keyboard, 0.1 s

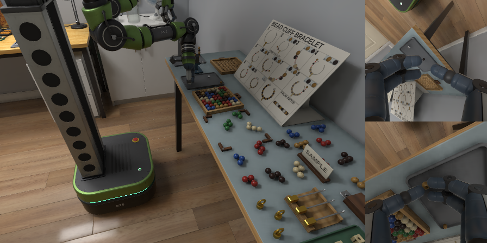R 38 488 884, 9 100 3, 8 -4 100, 3, tips 0 -11 129, 12 10 131, -12 8 131. L -73 346 1360, 13 87 -48, 52 35 77, 13, tips 0 15 130, 12 -15 131, -12 -14 131. Base. Camera 1308, 0 63 77, 100 0 0

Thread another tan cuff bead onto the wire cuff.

R> d1 r1 i1 q2 x1 L> x1
